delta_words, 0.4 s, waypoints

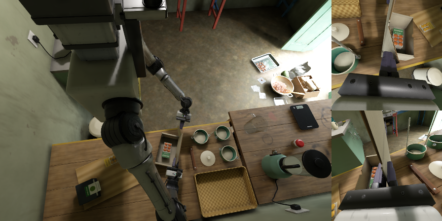R 105 1032 80, 20 17 97, 98 0 -20, 7. L 146 1028 301, -17 57 -80, -98 0 21, 0. Base. Camera 1192, 4 93 38, 100 -4 0

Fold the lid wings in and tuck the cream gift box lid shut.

R right 1 near 1 cw 1 close 3 L left 40 down 1 near 19 tipaway 0 B500500500
